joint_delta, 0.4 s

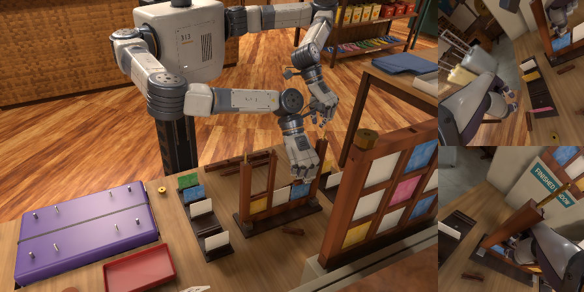R joints 87 12 -100 79 51 -78 92, 651 -12 117, 1 0 -100, 96 -29 1, 3, tips 15 34 124, 16 57 125, 7 45 63, -10 43 56, -22 42 50. L joints 98 57 -107 123 51 -66 76, 524 210 153, -1 0 -100, -100 0 1, 3, tips 15 -34 124, 16 -60 125, 7 -44 74, -10 -40 66, -21 -39 59. Torso joints 711. Base. Camera 1019 -579 719, -64 48 -60, 61 79 -3

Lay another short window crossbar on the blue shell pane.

R496498499497496503501501t500498500i500502500m500500500r500500500l500500500 L500500500500500500500499t500500500i500500500m499500500r500500500l500500500 B500500500
